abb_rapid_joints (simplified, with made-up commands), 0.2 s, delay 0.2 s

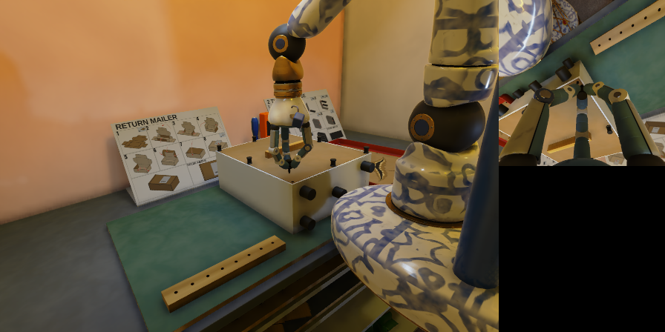R joints 18 -5 47 134 5 50 -3, 307 148 209, 0 0 -100, 88 47 0, 6, tips 0 -11 146, 10 6 146, -9 6 146. Torso joints 584. Base. Camera -130 567 434, 76 -54 -35, -60 -80 -7
MoveAbsJ [18.3,-4.9,47.1,133.7,5.0,49.6,-2.5], v10, fine, tool0;
g_MoveTo 6.0;
Set_thumb [0.0,-10.8,145.8];
Set_index [9.9,5.6,145.5];
Set_middle [-9.2,5.8,146.2];
Set_torso [583.8];
Set_base [0.0,0.0,0.0];

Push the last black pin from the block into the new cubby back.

MoveAbsJ [18.9,-3.1,46.5,135.5,2.8,46.7,-2.4], v40, fine, tool0;
g_MoveTo 0.0;
Set_thumb [0.0,2.7,138.3];
Set_index [-7.1,-3.4,134.5];
Set_middle [9.3,-5.2,133.7];
Set_base [0.1,-0.1,0.0];
